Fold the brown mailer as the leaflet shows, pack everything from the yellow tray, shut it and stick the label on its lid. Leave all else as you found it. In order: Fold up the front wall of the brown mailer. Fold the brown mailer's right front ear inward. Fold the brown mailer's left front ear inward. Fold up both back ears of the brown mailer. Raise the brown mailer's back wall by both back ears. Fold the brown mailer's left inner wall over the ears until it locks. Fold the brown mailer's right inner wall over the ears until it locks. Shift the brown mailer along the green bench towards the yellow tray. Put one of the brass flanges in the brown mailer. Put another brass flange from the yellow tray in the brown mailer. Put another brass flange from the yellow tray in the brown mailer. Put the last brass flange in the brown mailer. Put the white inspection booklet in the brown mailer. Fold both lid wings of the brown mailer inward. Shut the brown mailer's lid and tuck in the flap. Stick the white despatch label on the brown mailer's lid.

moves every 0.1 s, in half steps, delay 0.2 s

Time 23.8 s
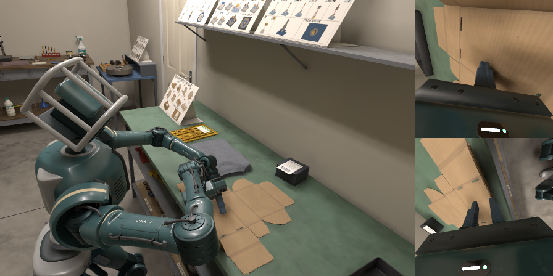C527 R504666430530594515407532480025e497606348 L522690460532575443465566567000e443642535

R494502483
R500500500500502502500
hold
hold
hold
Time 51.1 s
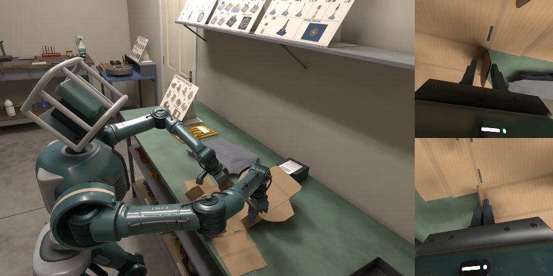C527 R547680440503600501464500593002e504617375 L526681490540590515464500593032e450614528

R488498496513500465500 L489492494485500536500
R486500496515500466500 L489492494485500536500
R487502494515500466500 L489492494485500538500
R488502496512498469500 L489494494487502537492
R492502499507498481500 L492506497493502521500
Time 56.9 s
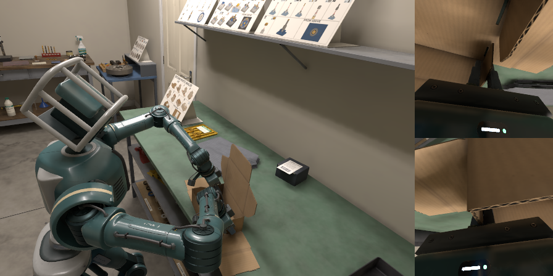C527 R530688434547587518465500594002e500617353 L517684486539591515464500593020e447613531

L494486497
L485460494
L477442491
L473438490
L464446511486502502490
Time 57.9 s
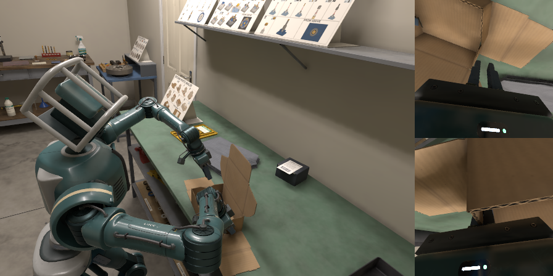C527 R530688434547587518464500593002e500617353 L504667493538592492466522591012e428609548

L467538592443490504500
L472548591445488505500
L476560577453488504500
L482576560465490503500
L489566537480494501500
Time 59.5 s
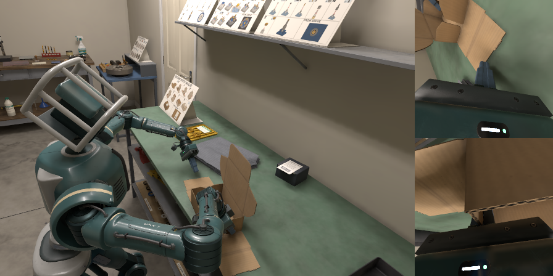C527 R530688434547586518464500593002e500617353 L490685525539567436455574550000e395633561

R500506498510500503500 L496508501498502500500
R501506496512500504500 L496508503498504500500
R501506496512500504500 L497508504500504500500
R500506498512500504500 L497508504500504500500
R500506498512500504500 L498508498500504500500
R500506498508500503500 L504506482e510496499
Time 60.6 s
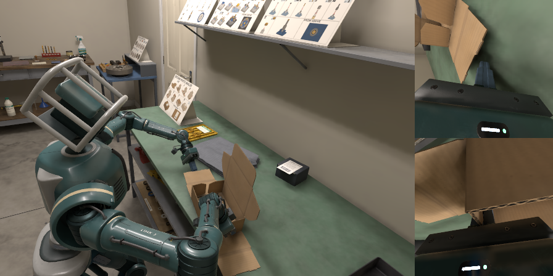C527 R530688434543585529465486593002e498619347 L491688520537566434458575551000e398633561

R500510500483500494500e512488534 L507482477487504492500
R500512500482500496500 L508478467487508492536
R500512500488500496500 L511478461493512493500
L511478461499514494534
L514470455503518492500
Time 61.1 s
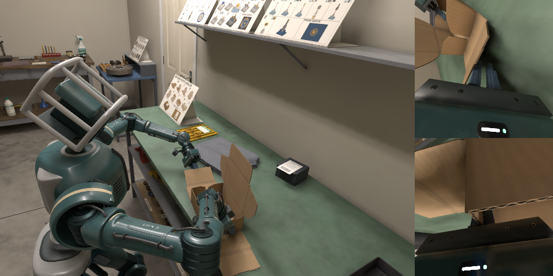C527 R530688434546586520464498593002e500617352 L494684511537558428462581546016e401635560

L517464450503520492526
L522460444503522490500e544486490
L527460437505522491500
L528468427
L529474421
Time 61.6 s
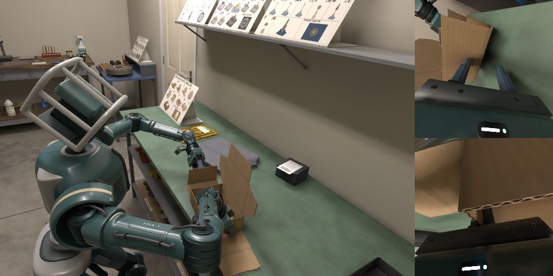C527 R530688434547587518465500593002e500616353 L497676500529557423477582552060e409634558

L529482435505492495500
L529492451511486491520
L523516465521484493500
L520538472531486498517e534456486
L517542480534488501500e541444477
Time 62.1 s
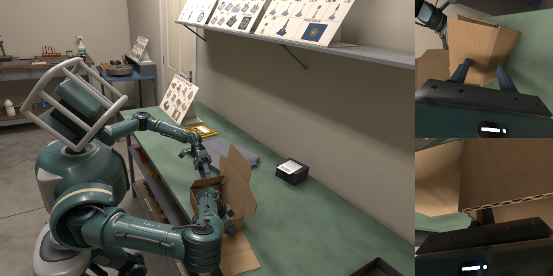C527 R530688434547587518464499593002e500617353 L505670482532560426481580557060e420630554

L512536489538490501496e540438473
L508530497542490504500e543442467
L508524499544492504494e546442460
L510522499544492502500
L508524501544492502490
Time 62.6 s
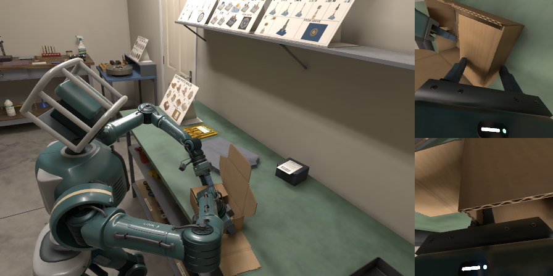C527 R530688434547587518464500593002e500617353 L508678477539579453475558577074e430616548

L507524505544494502500
L507524507542496502490
L506526513540496501487
L506524513534498499490
L506518517529498496485
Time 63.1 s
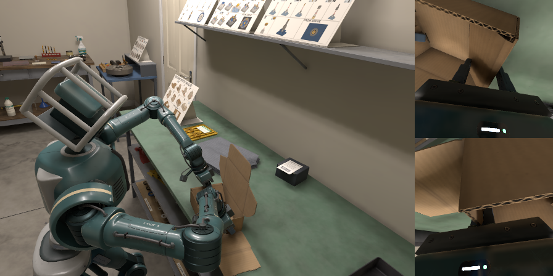C527 R530688434547587518465500594002e501616353 L510683479540591491469522592052e442604535

L504510519523500493480
L502506518513500494500
L500504518506500497490
L498502518504498499490
L498498512502498500490
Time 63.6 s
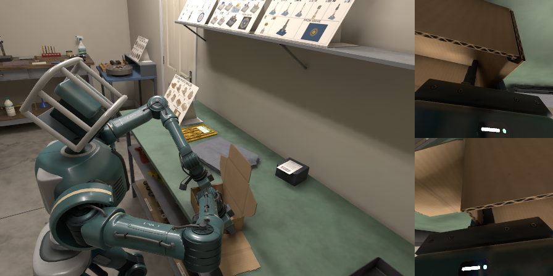C527 R530688434547587518464500593002e501616354 L511686482545589513469502595026e446601528

L499494508502500502490
L499490506504500503490
L500492502502500500491
hold
hold
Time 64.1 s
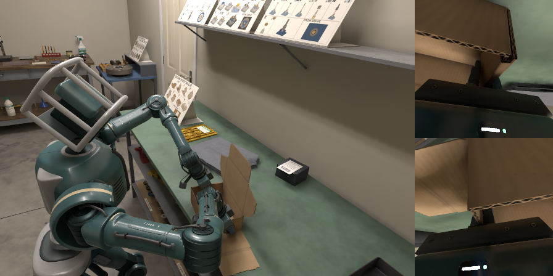C527 R530688434546587519464499593002e500617353 L510685484545588514468501595015e445600528

hold
L502494498
L502492498500500500490
L502492498500500500500
L500496498498500500497
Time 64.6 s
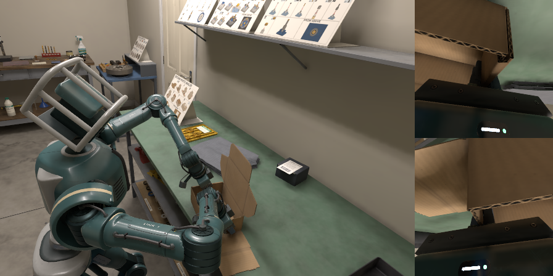C527 R530688434546587520464498593002e500617353 L510684484545588515468500595010e445599528

L500496498
L500496498496500499497
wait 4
L507524495496504499500e506510497
L513546494496506499500
L508550497
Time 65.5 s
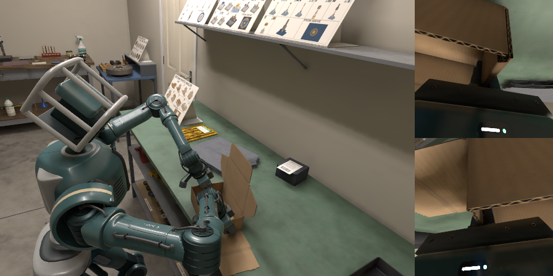C527 R530688434546587520464498593002e500617352 L511684484544588516468499595010e446599528

R500512502500498500527 L503544494
L501542496
R502510502
hold
hold
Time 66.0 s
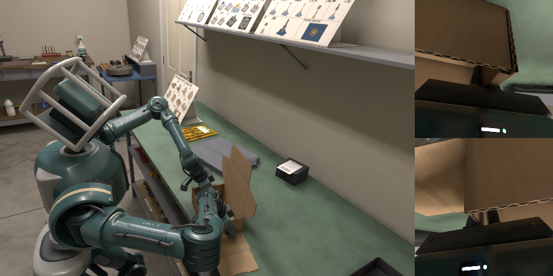C527 R530688434546587517465500594025e501617354 L512688484545588514470500596010e447602527

hold
R498502498 L502536498502500500512
R483470492 L500536502514500504500
R464434485 L499534506525500507500
R458410482 L501536504522500505500
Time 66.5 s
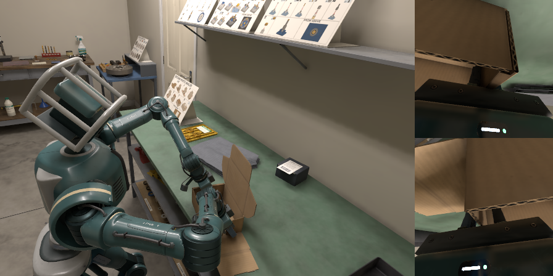C527 R529688434546587517465500593030e501617354 L512688484544589515471498596018e447602527

R463414475504500503490e475460460 L502538502
R492436451517500524500e453484413
R526462423530500544471 L502536502504496497500
R544476411539500552500 L502522500497496494500
R544488411539498552500 L504508499489498490494
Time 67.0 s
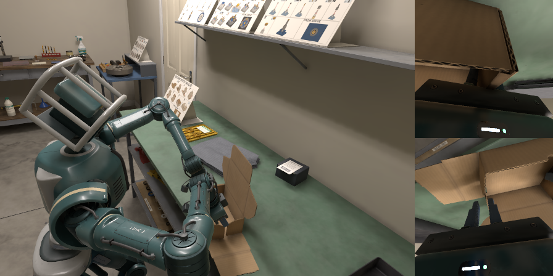C527 R522667422532590528466483592011e489611333 L512689484540589522472489595022e450601523

R540508413538492547500 L504502499489498490500
R534528414537488539500 L502500500491498493482
R532542413538486535500 L502500502495498495500
R529550417534486533500
R525566435527488526500
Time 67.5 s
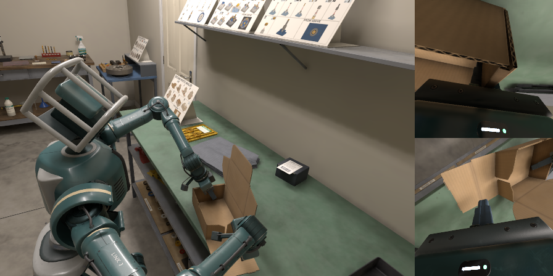C527 R532669400496581558475443578000e478621319 L512688483544589513471500596009e447602527

R516574456520492517500e522522519
R507550477509496507500
R503518492
hold
R500502500500500500500
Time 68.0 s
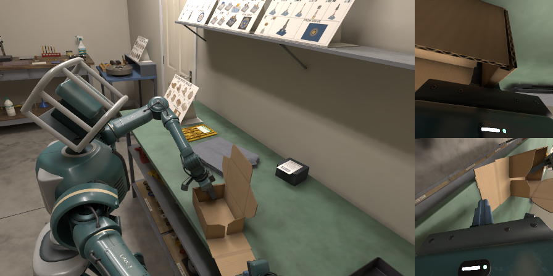C527 R537683387478567571480425564000e481627322 L512688484544589514471500596009e447602527

hold
hold
R500504502 L500502502494500497500
R502506500 L500502502489500494500
R502508500 L500502502487500494500
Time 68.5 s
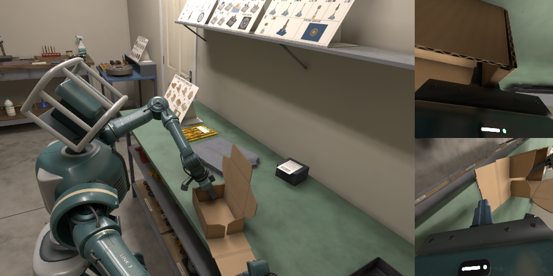C527 R537683387478567571480425564000e481627322 L512688484544589513471500596009e447602527

R500508500 L500502502489500494500
R500508498 L500502502489500494500
R500506502 L500502502489500494500
R495504520
R489504537
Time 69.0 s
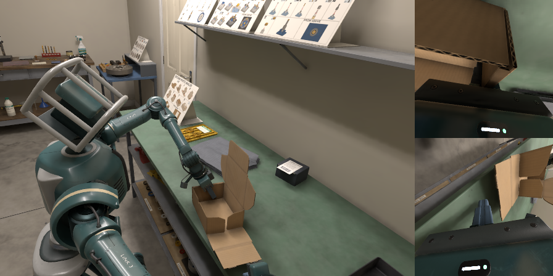C527 R537685386478567571480426564000e481628322 L512688484547588503470512595009e443604533

R486504545
R486502545500502500500
R489494535506502501500 L500504498508500499500
R493486523512500504518 L500506498516500502500
R493482523515500506500 L503508496518500504500
